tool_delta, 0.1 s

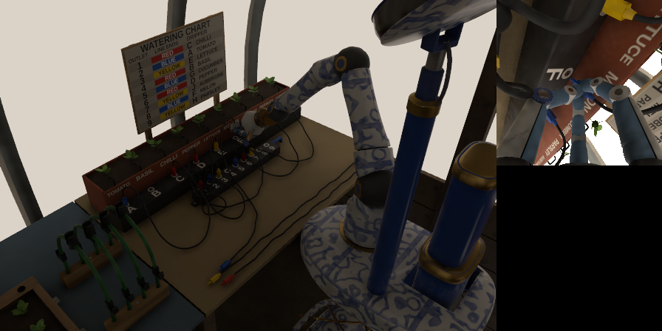R -53 937 1410, -56 64 53, -47 -77 44, 1, tips 0 -2 143, 11 4 146, -11 5 146. Base. Camera 1037, -1 62 79, 100 1 0

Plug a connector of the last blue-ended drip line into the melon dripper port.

R500500501502502502499t500505497i485494491m514494492 B500500500
